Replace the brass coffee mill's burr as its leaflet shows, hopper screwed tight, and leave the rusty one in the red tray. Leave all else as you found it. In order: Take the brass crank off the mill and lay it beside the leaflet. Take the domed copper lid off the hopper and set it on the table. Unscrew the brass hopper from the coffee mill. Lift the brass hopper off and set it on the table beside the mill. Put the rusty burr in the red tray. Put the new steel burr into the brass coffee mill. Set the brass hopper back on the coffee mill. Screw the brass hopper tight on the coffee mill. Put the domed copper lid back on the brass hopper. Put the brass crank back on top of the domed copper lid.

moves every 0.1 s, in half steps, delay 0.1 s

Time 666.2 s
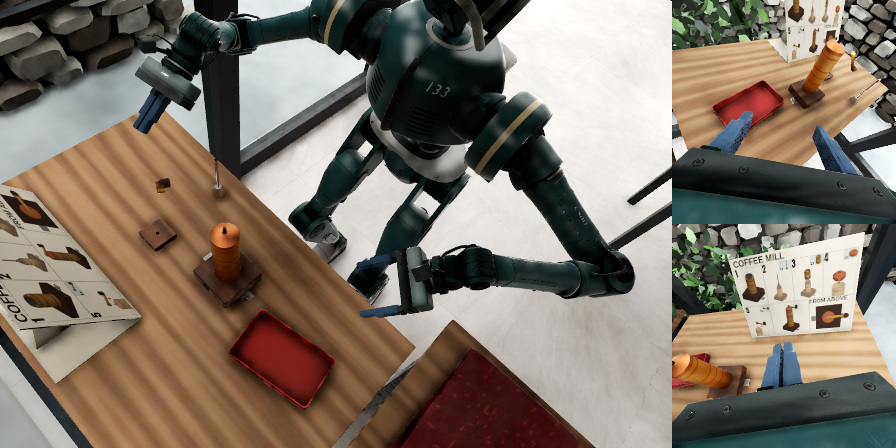C558 R432679401455556430416500555000e468693499 L542696332419558498494496600085e660678342

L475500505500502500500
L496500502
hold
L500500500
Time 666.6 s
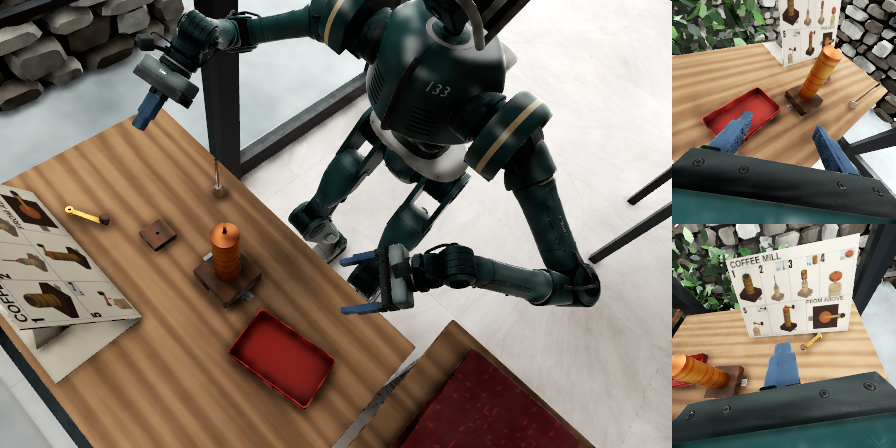C558 R431679402454556431417500555000e469692500 L535696333419558499496496600085e651686340

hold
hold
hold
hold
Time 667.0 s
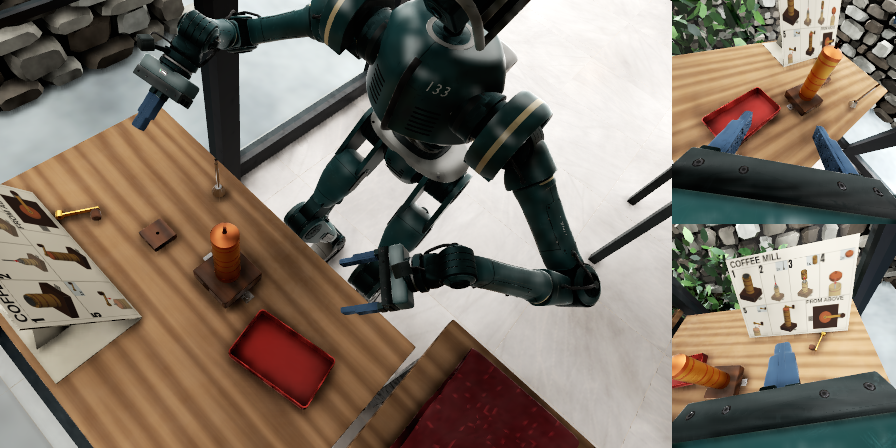C558 R431679402454556431417500555000e469692500 L535696333419558499496496600085e651686340

hold
B503499503
B513494515
B526488530
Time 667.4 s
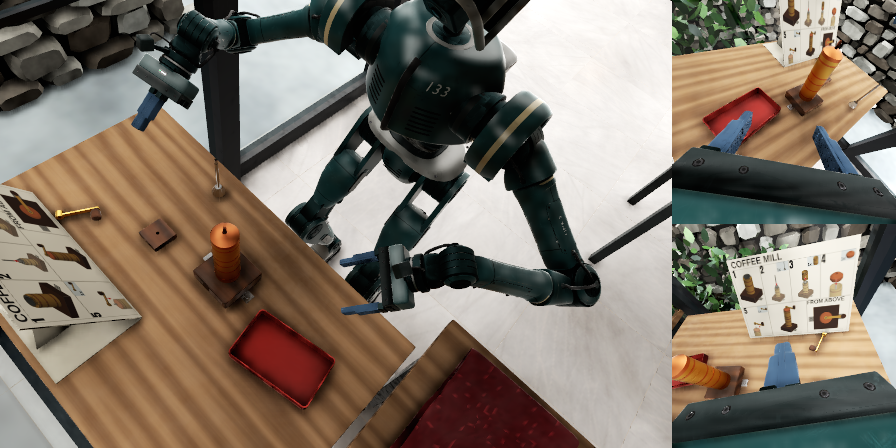C558 R431678400454556431416500555000e468692499 L536696332418558498495496600085e651686340

B534484540
B533484538
B523489526
hold
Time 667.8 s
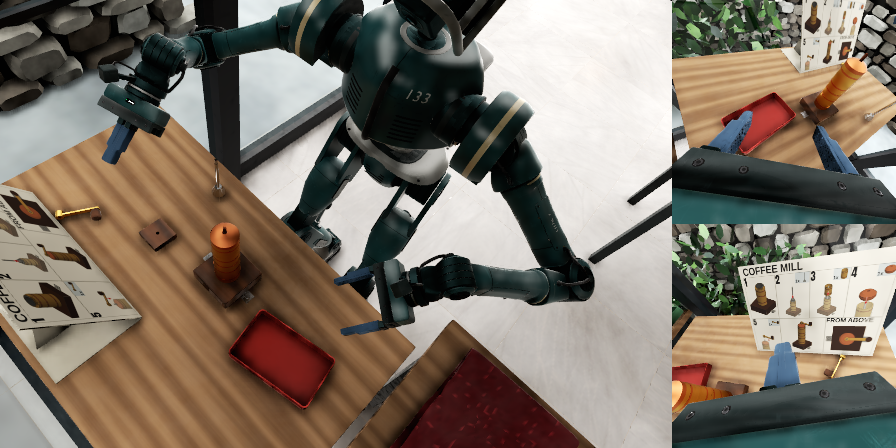C558 R422679378463556426411500545000e450692482 L534696322419558489484496599085e649686343

hold
hold
hold
hold
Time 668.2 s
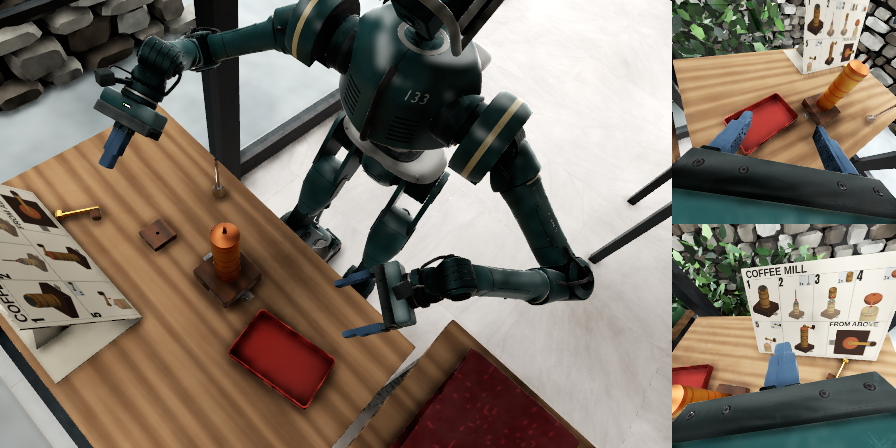C558 R423679377463556426410500544000e447692479 L535696322419558489483496598085e649686343

hold
R496510501503498500540
R489524500508494500540
R479544501516488499540
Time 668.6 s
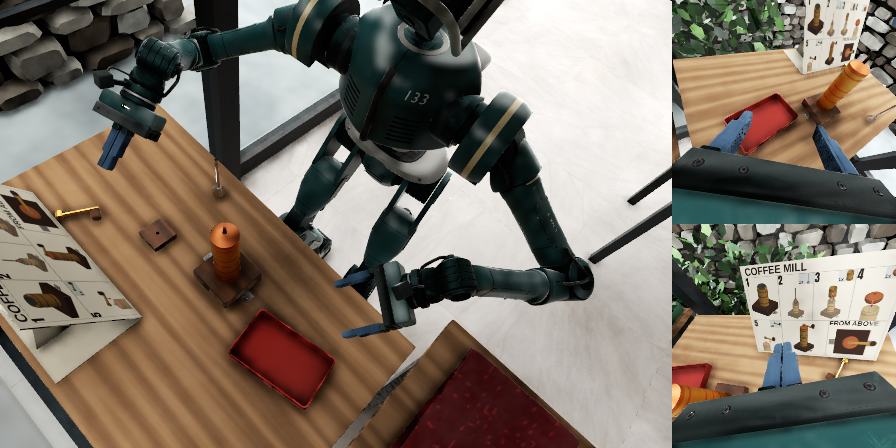C558 R422680377464557426410499543005e447692479 L534696322419558489483496598085e649686343

R472558505523482498535
R470562509527480497500
R471562508528478498500
R473558509530476500500
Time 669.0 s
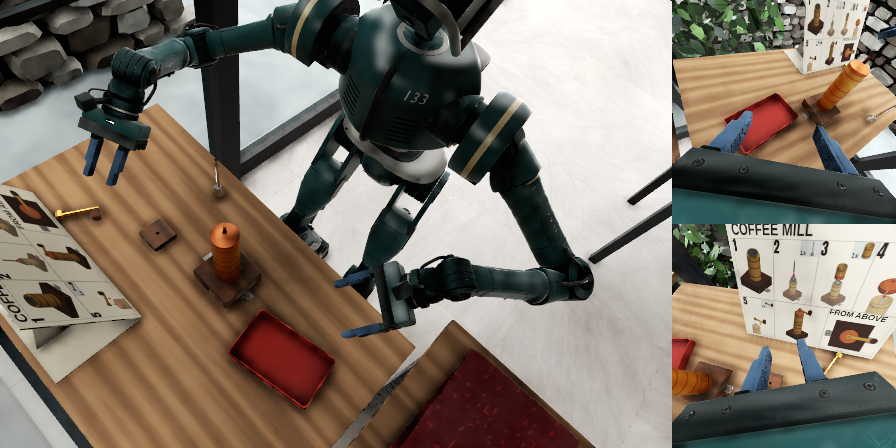C558 R416693378475570434405494530041e446690479 L534696322419558489483496598085e649686343

R476554512531476498500
R478550512530478497500
R478548512530478497500
R480546513530478497500
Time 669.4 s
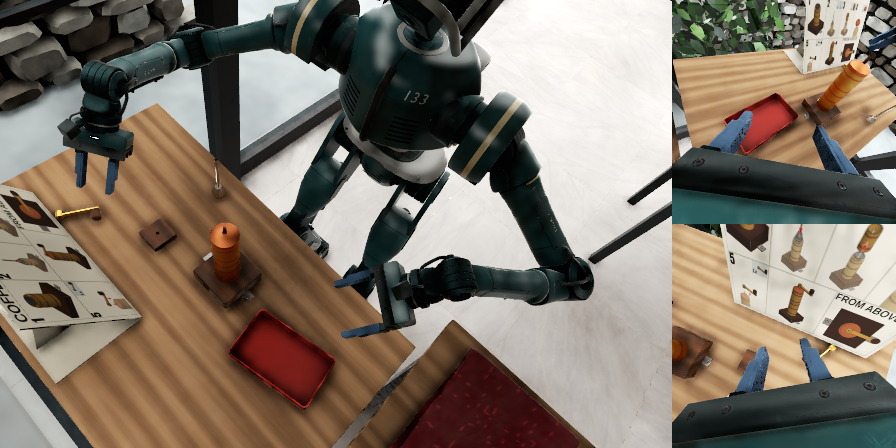C558 R410705381487584448401490510044e444687475 L534696322419558489483496598085e649686343

R480546513530478500500
R478548515530478500500
R477550516528478498500
R475554518528478498500
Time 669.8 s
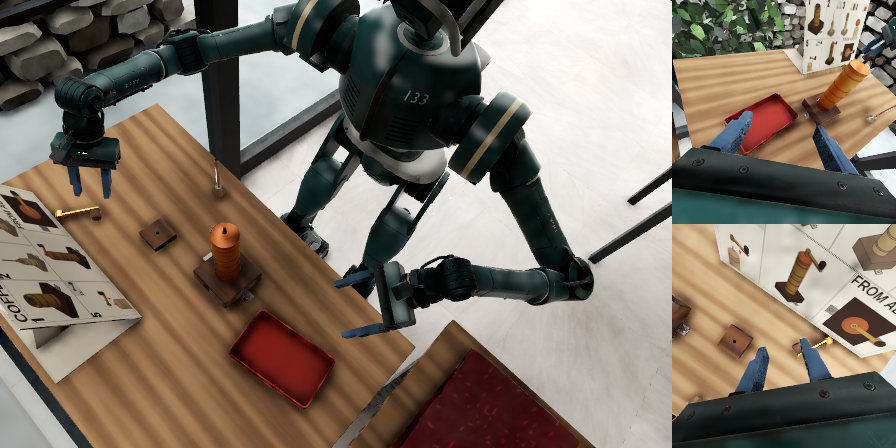C558 R405716384495594467401492490044e442684467 L534696322419558489483496598085e649686343

R474558519530478500500
R478562518528480498500
R482562516526482498500
R488548511518486499500
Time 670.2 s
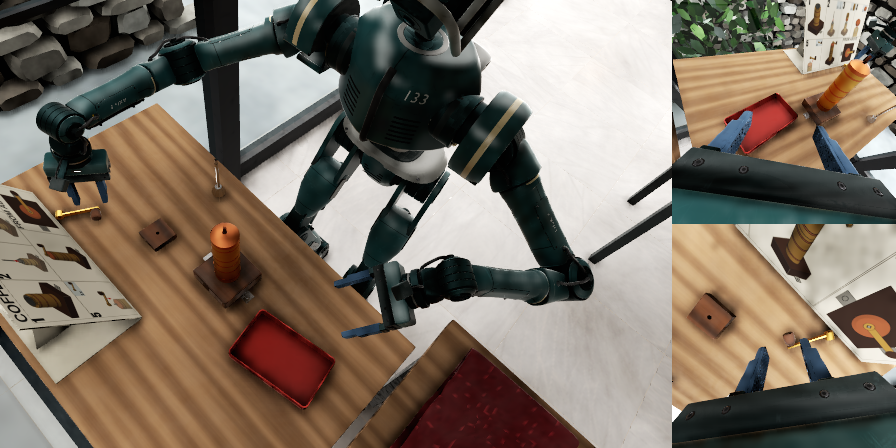C558 R400729388501599488404498473044e442683457 L534696322419558489483496598085e649686343

R494532505510492502500
R498516504504496502500
hold
hold
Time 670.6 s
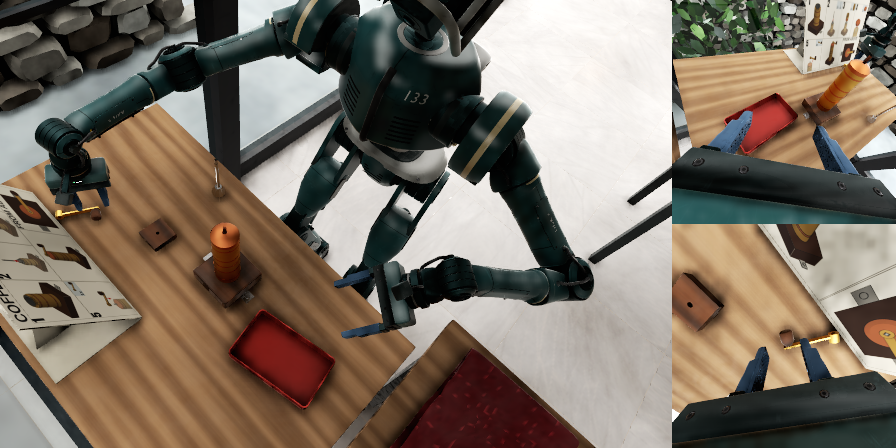C558 R399735389501600496406500467044e443683452 L534696322419558489483496598085e649686343

hold
R497510497501500501500
R496520493503500500500
R496528493503498500500
R496530496504498502500
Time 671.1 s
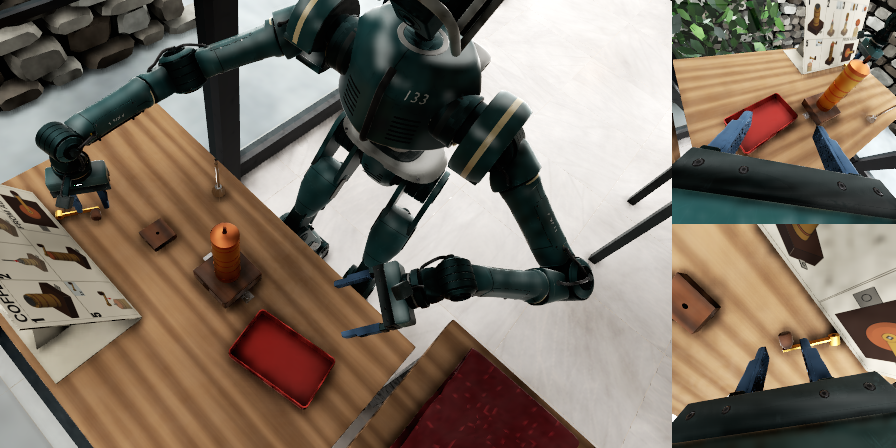C558 R399738388501600497406500467044e444683450 L534696322419558489483496598085e649686343

R497530497
R499528499
R500526500
R500520500
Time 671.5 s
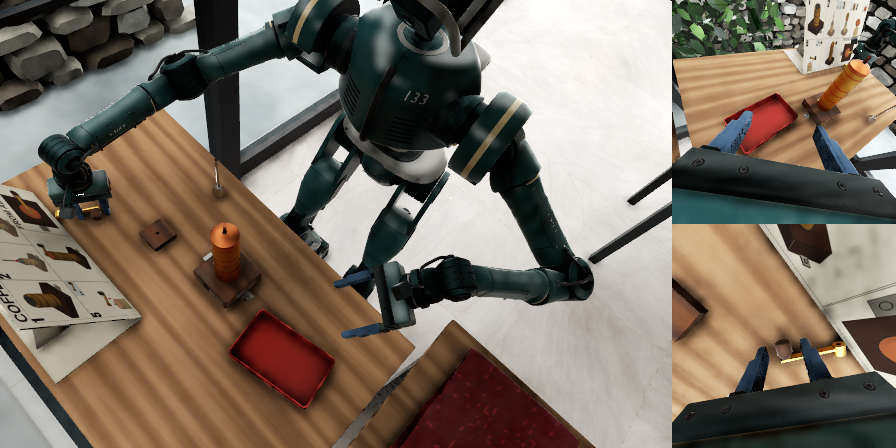C558 R398744388500600499406500466044e445684447 L534696322419558489483496598085e649686343

hold
R500502500
R500500500500500500460
R500500500500500500460
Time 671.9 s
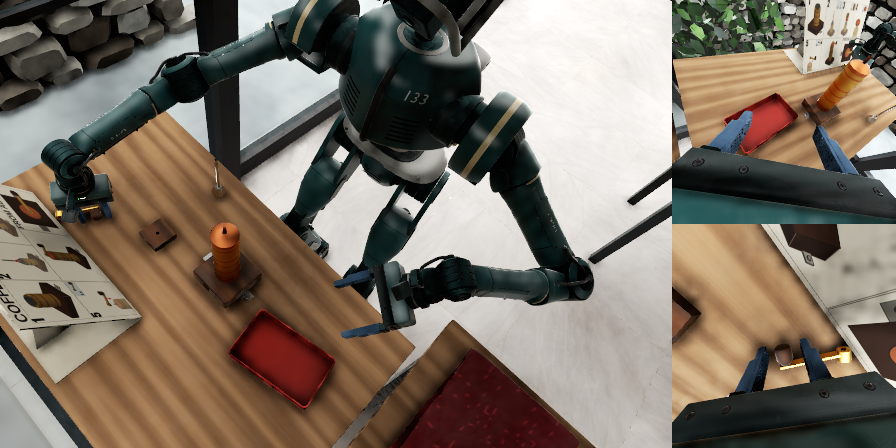C558 R398747388500600498406500466044e446685446 L534696322419558489483496598085e649686343

R500500500500500500460
R500500500500500500467
hold
hold
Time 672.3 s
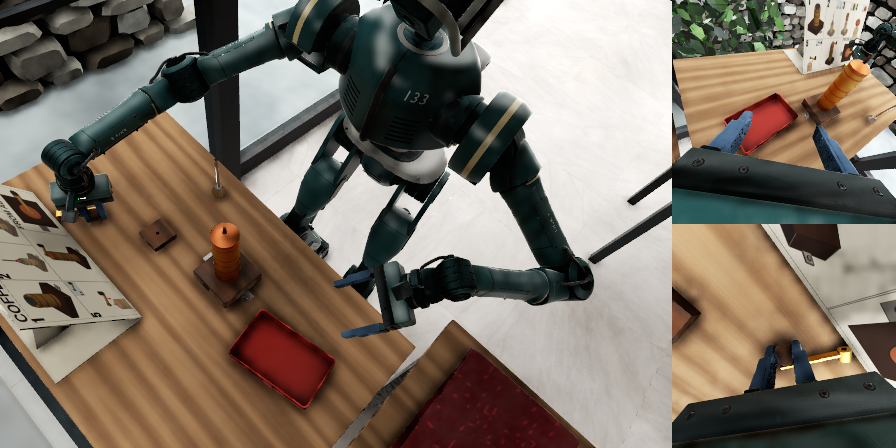C558 R398747388500600498406500466021e446685446 L534696322419558489483496598085e649686343

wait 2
R504492502
R506482503 L499500501
R508474503 L489496505
R510472502e500504514 L473492512500502500500
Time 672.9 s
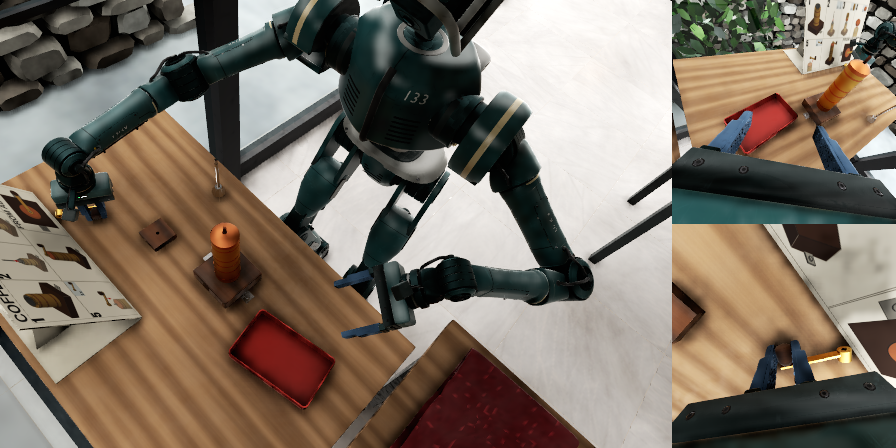C558 R399745388500600498406500466020e445684448 L534696322419558489483496598085e648687343

R508472503 L450486522499504501500
R511470503 L431480534497504500500
R511468503496502498500 L419474548497506500500
R516464499490504498500 L415472555499508501500
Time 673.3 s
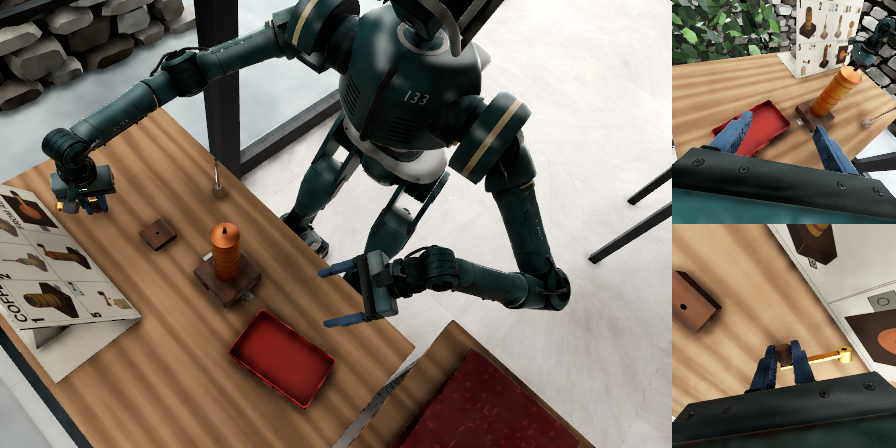C558 R401739389500600498406500466020e444685451 L524693327419558490485497599085e636693339

R526452495482506498500 L416472559497510503500
R537442490475508496500 L419474562496510501500
R542440486469510493500 L420476567496508501500
R543444482466512493500 L420480567499508501500
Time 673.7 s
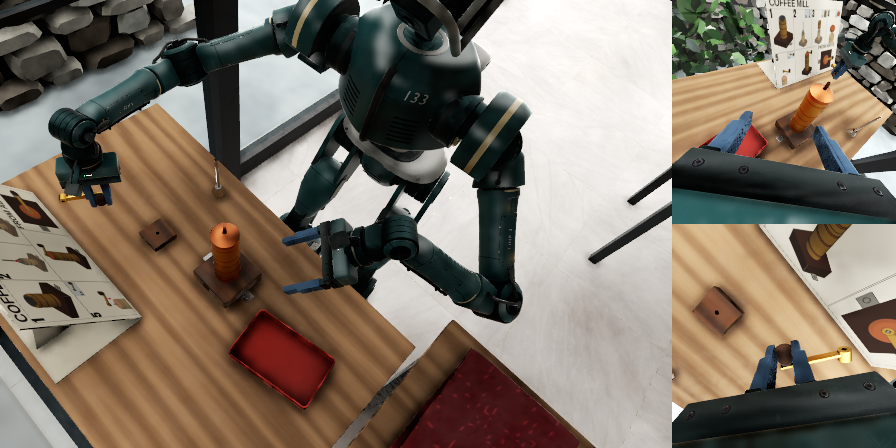C558 R407728388501599485404497471020e443685460 L505687340418557494492499600085e611698334

R542448483466512493500 L424492560499508501500
R537450484466512493500 L430502549499506501500
R536452486463512493500 L449510531
R536454486465512495500 L471514513
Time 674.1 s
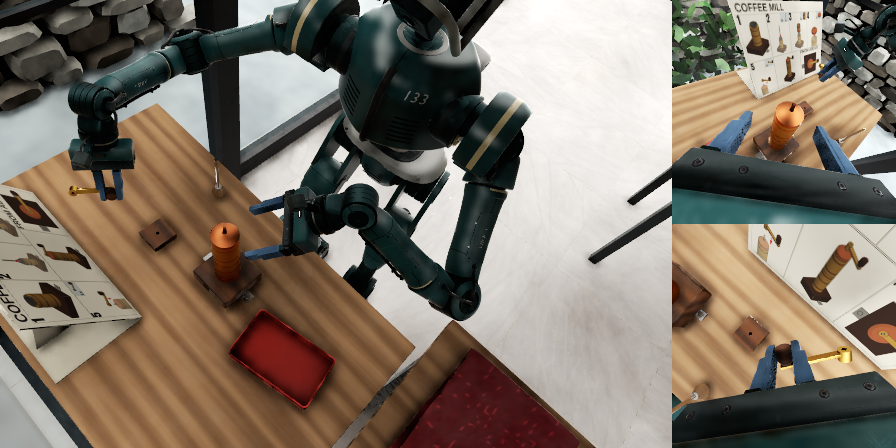C558 R416716384503592460402495481020e444687472 L488685353418557498498500600085e591698336

R536454488465512495500e516516543 L487510504
R537452490465510495500
R538448491465510495500
R541442492466512493500
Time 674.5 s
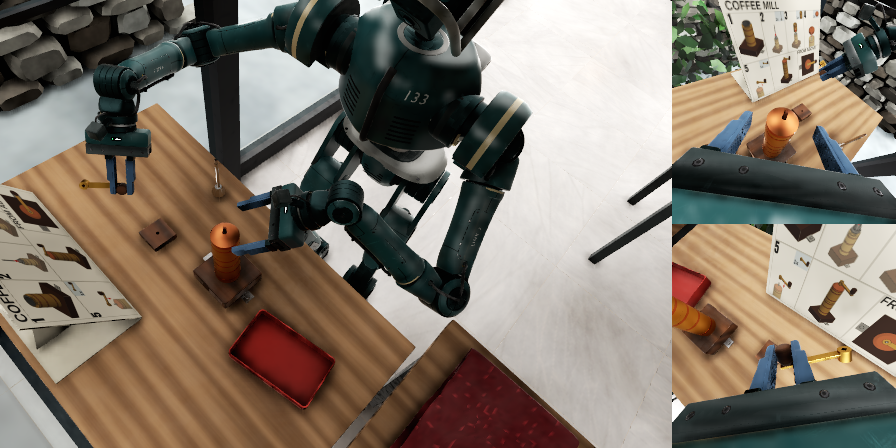C558 R424706381502577436400496491020e447690482 L483687355417556498498500600085e588699337

R543438493469510493500
R540440496472508496500
R531456498479506498500
R521472499487504498500
